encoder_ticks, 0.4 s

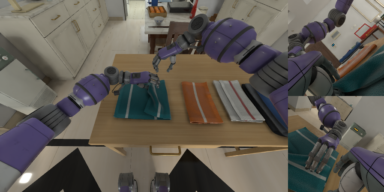R joints 108 32 -74 64 111 -73 -64, 604 -100 863, 0 5 -100, 2 100 5, 43, tips 15 18 124, 21 76 125, 4 75 125, -13 77 121. L joints 76 25 -55 73 126 -53 -93, 537 -54 800, 10 -67 -74, 10 74 -66, 26, tips 15 -26 125, 21 -67 126, 4 -68 125, -13 -68 122. Torso joints 344. Base. Head 0 54. Camera 182 0 1213, 58 0 -81, 0 -100 0
3280,2412,1208,2776,3308,1220,1322,43,15,18,124,21,76,125,4,75,125,-13,77,121,2918,2333,1425,2875,3487,1441,987,26,15,-26,125,21,-67,126,4,-68,125,-13,-68,122,344,0,0,2048,2048,2668

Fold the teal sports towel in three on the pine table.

3268,2380,1194,2775,3282,1243,1340,37,15,20,124,21,75,125,4,74,125,-13,75,121,2918,2342,1401,2912,3491,1474,1000,40,15,-20,125,21,-74,125,4,-74,125,-13,-75,122,344,0,0,2048,2047,2668
